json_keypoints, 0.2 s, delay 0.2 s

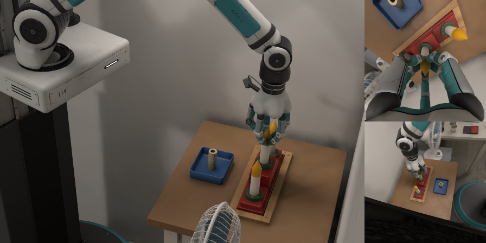R 580 279 166, 0 0 -100, 96 27 0, 19, tips 0 -18 146, 17 -6 146, 11 14 146, -10 14 147, -16 -6 146. Camera 1155 -908 1125, -48 66 -58, 80 59 2
{"arm": {"points": [579.8, 279.6, 285.5, 561.2, 273.8, 165.5, 598.6, 284.4, 165.5], "thumb": [0.0, -17.5, 146.2], "index": [16.9, -5.9, 146.1], "middle": [10.7, 14.1, 146.4], "ring": [-10.2, 13.8, 146.7], "little": [-16.3, -5.7, 146.4]}}

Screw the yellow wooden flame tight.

{"arm": {"points": [579.9, 279.6, 285.3, 569.6, 286.0, 165.3, 590.4, 273.2, 165.4], "thumb": [0.0, -10.3, 142.5], "index": [6.9, -0.9, 140.1], "middle": [1.7, 5.1, 139.4], "ring": [-3.7, 2.9, 139.7], "little": [-4.9, -2.5, 140.4]}}
